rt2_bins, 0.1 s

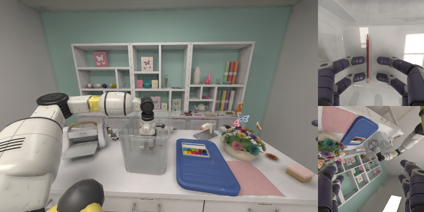R 687 -133 357, -2 96 -28, -93 9 37, 202, tips 29 -117 235, 29 117 235, -29 117 235, -29 -117 235. L 611 583 5, 11 8 -99, -80 -58 -14, 35, tips 29 30 210, 29 -31 210, -29 -30 210, -29 30 210. Camera 142 63 499, 72 65 -25, 67 -74 0

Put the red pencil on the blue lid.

0 128 128 128 128 128 128 0 128 128 128 128 128 128 128 128 128 128 128 128 128 128 128 128 128 128 222 128 128 128 128 128 128 128 128 128 128 128 128
